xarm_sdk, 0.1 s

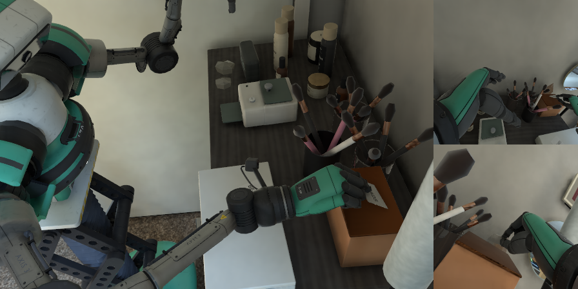R 683 -235 171, 85 5 -53, 53 4 85, 0, tips 16 42 124, 16 53 125, 6 45 63, -10 43 56, -22 42 51. L 538 186 352, 28 -75 -60, -96 -19 -22, 96, tips 15 12 123, 21 -106 124, 4 -106 125, -13 -107 122, -28 -104 102. Camera 464 -636 756, -5 68 -73, 99 -3 -10
right.set_servo_cartesian([682.8, -235.2, 170.6, 121.8, 0.4, 93.7])
right.set_gripper_position(0)
right.move_thumb(15.6, 42.5, 123.7)
right.move_index(16.4, 53.1, 125.2)
right.move_middle(6.4, 45.0, 62.8)
right.move_ring(-10.1, 43.4, 55.8)
right.move_little(-21.8, 41.7, 51.1)
left.set_servo_cartesian([538.3, 185.5, 351.8, -159.8, -50.3, -94.7])
left.set_gripper_position(850)
left.move_thumb(15.1, 12.0, 123.1)
left.move_index(21.1, -105.7, 124.2)
left.move_middle(4.0, -106.2, 125.3)
left.move_ring(-12.5, -106.9, 121.5)
left.move_little(-28.1, -104.4, 102.2)

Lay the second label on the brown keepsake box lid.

right.set_servo_cartesian([691.0, -233.3, 154.9, 121.7, 0.4, 93.3])
right.move_thumb(18.2, 51.5, 120.7)
right.move_index(18.8, 42.2, 120.8)
right.move_middle(6.4, 45.0, 62.6)
right.move_ring(-10.4, 42.9, 55.9)
right.move_little(-21.3, 41.0, 51.2)
left.set_servo_cartesian([537.4, 185.1, 352.0, -159.7, -50.3, -94.9])
left.move_thumb(15.0, 12.0, 123.1)
